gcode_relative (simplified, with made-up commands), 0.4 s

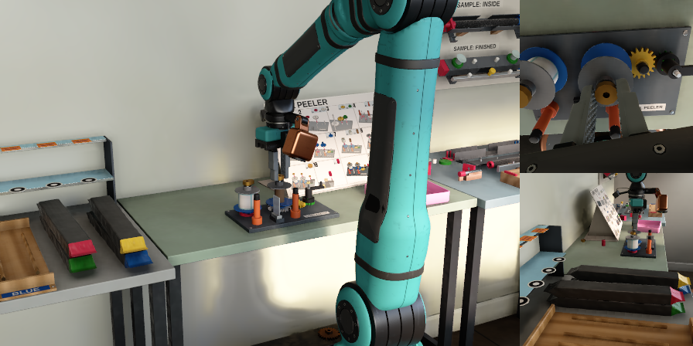R 506 110 98, 0 0 -100, 45 -89 0, 21. Camera -1042 405 568, 95 -15 -28, -16 -99 -1

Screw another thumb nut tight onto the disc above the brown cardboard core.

G91 G1 X-0.1 Y0.5 Z-0.3 A0.1 B0.2 C1.0 S36.3
